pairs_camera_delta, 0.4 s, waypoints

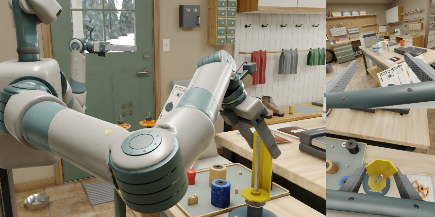R 258 101 845, 54 73 42, 42 19 -89, 71. L -147 -281 1547, 100 8 -6, -8 20 -98, 128. Base. Camera 511, -1 -97 -22

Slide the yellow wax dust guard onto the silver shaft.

R: position x=-1 y=+19 z=+4 rotation rx=+0.2 ry=+0.5 rz=+0.1 grip=-10 | L: position x=+0 y=+0 z=+1 rotation rx=+0.0 ry=+0.0 rz=-0.1 | base forward=+0 left=+0 turn_left=+0.0
